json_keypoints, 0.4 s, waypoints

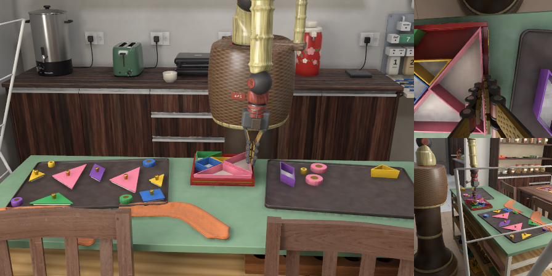R 460 131 56, 3 -7 -100, -31 95 -7, 2. Base. Camera 1829 484 675, -87 -33 -36, -35 94 0
{"arm": {"points": [457.1, 139.1, 175.6, 463.5, 120.2, 56.7, 456.7, 141.1, 55.1]}, "base": [0.0, 0.0, 0.000]}

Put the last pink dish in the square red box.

{"arm": {"points": [455.9, 139.0, 167.9, 465.4, 113.2, 49.6, 453.8, 148.5, 46.8]}, "base": [-0.1, 0.1, 0.000]}
